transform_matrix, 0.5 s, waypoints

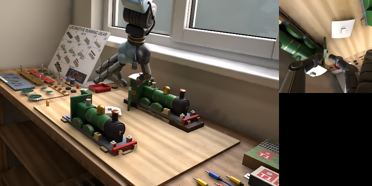R 716 132 122, 12 36 -93, -89 46 6, 19, tips 0 -22 175, 30 123 158, 0 20 178, -30 125 157. Camera 260 -745 397, 47 83 -30, 88 -47 7
matrix: -0.449 -0.885 0.120 0.716 -0.811 0.460 0.361 0.132 -0.374 0.065 -0.925 0.122; gripper: 0.019; thumb: 0.000 -0.022 0.175; index: 0.030 0.123 0.158; middle: 0.000 0.020 0.178; ring: -0.030 0.125 0.157

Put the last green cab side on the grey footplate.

matrix: -0.450 -0.885 0.119 0.717 -0.811 0.461 0.361 0.132 -0.374 0.066 -0.925 0.068; thumb: 0.000 -0.023 0.175; index: 0.030 0.125 0.157; middle: 0.000 0.019 0.178; ring: -0.030 0.125 0.156
